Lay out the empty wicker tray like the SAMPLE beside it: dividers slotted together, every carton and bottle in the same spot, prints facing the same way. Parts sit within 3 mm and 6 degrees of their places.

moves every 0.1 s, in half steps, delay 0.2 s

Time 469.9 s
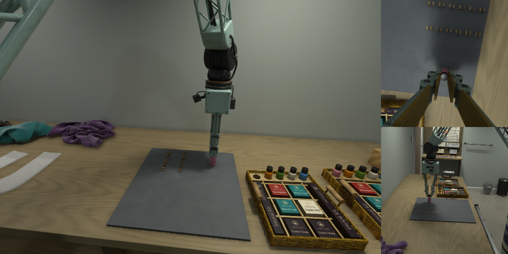C522 R524587411500600500515500599018e486410350

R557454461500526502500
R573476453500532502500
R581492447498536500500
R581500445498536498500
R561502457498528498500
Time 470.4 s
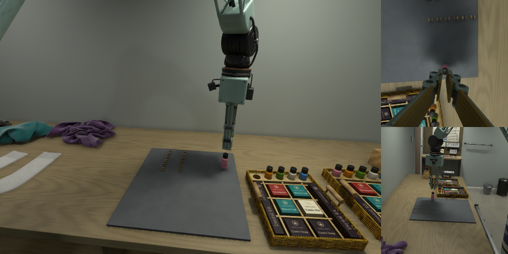C522 R540578401499600501538500593010e492406338

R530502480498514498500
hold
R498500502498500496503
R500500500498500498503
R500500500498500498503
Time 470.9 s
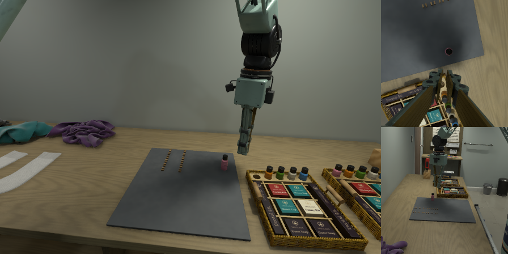C522 R548578396499600500550500587013e496406336

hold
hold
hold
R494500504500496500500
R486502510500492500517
